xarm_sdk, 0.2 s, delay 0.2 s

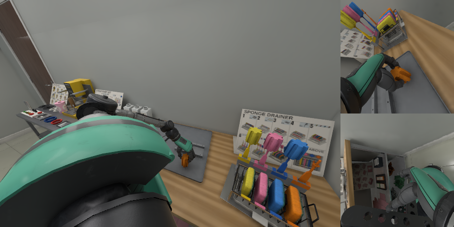R 73 -222 701, 55 83 -9, 57 -45 -69, 96, tips 15 -12 123, 21 106 124, 4 106 125, -13 107 122, -28 104 102. L 326 451 869, 4 -4 -100, -63 77 -5, 32, tips 15 -22 124, 23 -68 125, 6 -68 124, -10 -40 61, -21 -40 55. Base. Head 63 28. Camera 61 81 1420, 38 79 -49, 89 -45 -4
right.set_servo_cartesian([73.5, -222.0, 701.0, -97.2, -45.9, -28.3])
right.set_gripper_position(850)
right.move_thumb(15.0, -12.1, 123.0)
right.move_index(21.1, 105.7, 124.2)
right.move_middle(4.0, 106.4, 125.3)
right.move_ring(-12.5, 106.7, 121.6)
right.move_little(-28.2, 104.4, 102.2)
left.set_servo_cartesian([326.0, 450.6, 868.5, -176.9, 0.3, -140.8])
left.set_gripper_position(281)
left.move_thumb(15.4, -21.6, 123.9)
left.move_index(22.9, -68.4, 124.8)
left.move_middle(6.0, -68.3, 124.2)
left.move_ring(-9.9, -39.9, 60.9)
left.move_little(-20.7, -39.9, 54.7)
base.move(0.0, 0.0, 0.0)
head.move(62.9, 28.0)

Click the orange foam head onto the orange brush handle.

right.set_servo_cartesian([73.3, -221.9, 701.0, -97.2, -45.9, -28.3])
right.move_thumb(14.9, -12.0, 123.1)
right.move_index(21.1, 105.6, 124.3)
right.move_middle(3.9, 106.3, 125.3)
right.move_ring(-12.6, 106.7, 121.6)
right.move_little(-28.2, 104.3, 102.2)
left.set_servo_cartesian([328.5, 448.6, 962.6, -176.9, 0.4, -139.1])
left.set_gripper_position(108)
left.move_thumb(17.3, -48.4, 116.2)
left.move_index(22.2, -54.8, 121.7)
left.move_middle(6.0, -54.6, 120.1)
left.move_ring(-9.9, -41.0, 57.4)
left.move_little(-21.1, -40.9, 51.7)
base.move(0.0, -0.1, 0.0)
head.move(62.8, 28.0)
